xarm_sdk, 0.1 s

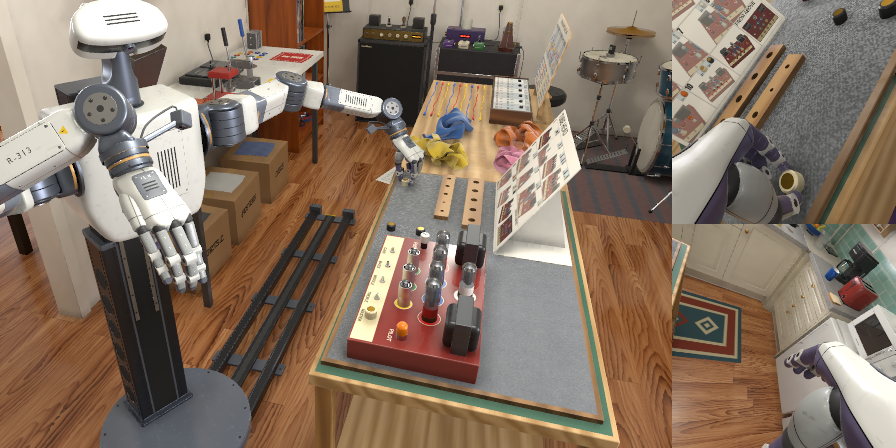R 524 -167 335, 0 0 -100, 100 0 0, 96, tips 15 -12 123, 21 106 124, 4 106 125, -13 107 122, -28 104 102. L 208 789 30, 0 0 -100, -100 -1 0, 11, tips 15 -27 124, 15 -62 125, 6 -44 71, -10 -40 63, -21 -39 56. Base. Camera 1146 -461 788, -61 61 -51, 70 71 2
right.set_servo_cartesian([523.7, -166.5, 335.5, -180.0, 0.0, 90.0])
right.set_gripper_position(850)
right.move_thumb(14.9, -12.0, 123.1)
right.move_index(21.1, 105.7, 124.2)
right.move_middle(4.0, 106.3, 125.3)
right.move_ring(-12.5, 106.7, 121.6)
right.move_little(-28.1, 104.4, 102.2)
left.set_servo_cartesian([208.1, 788.9, 30.3, 179.8, 0.0, -89.4])
left.set_gripper_position(94)
left.move_thumb(15.1, -27.2, 124.0)
left.move_index(15.4, -61.6, 124.9)
left.move_middle(6.1, -43.9, 70.8)
left.move_ring(-9.7, -40.0, 62.8)
left.move_little(-20.9, -39.3, 56.1)
base.move(0.0, 0.0, 0.0)

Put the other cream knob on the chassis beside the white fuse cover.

left.set_servo_cartesian([208.6, 787.5, 42.3, 179.8, 0.0, -89.4])
left.set_gripper_position(0)
left.move_thumb(16.0, -38.8, 121.1)
left.move_index(16.6, -52.2, 122.1)
left.move_middle(6.1, -43.9, 67.8)
left.move_ring(-9.7, -39.9, 60.6)
left.move_little(-20.1, -39.3, 54.9)
base.move(0.0, 0.1, 0.0)
